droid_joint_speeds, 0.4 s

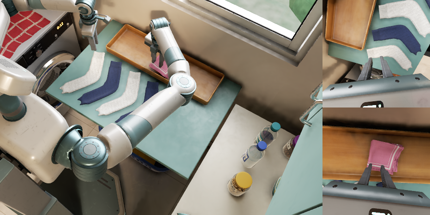R joints 78 16 -85 67 -101 87 -124, 726 -89 905, 0 -1 -100, -9 -100 1, 33. L joints 82 39 -82 106 85 -94 2, 591 186 991, 0 -1 -100, -90 -44 0, 29. Torso joints 760. Base. Camera -98 -544 2205, 42 21 -88, 53 -85 5

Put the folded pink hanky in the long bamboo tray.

[0.01, 0.21, 0.01, 0.04, 0.02, -0.01, -0.13, 0.64, 0.00, 0.00, 0.00, 0.00, 0.00, 0.00, 0.00, 0.77, 0.000, 0.000, 0.000, 0.000]
